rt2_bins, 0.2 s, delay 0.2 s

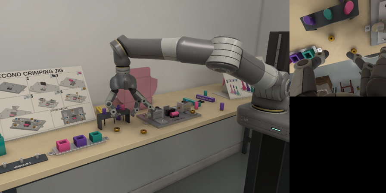R 577 -360 950, -2 -2 -100, -95 31 1, 55, tips 0 -40 176, 30 125 157, 0 38 178, -30 125 157. Base. Camera 1046 460 1283, -56 -79 -27, -82 58 0

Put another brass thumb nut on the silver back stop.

0 132 119 116 129 127 130 163 128 128 128 128 128 128 128 128 128 128 128 128 128 128 128
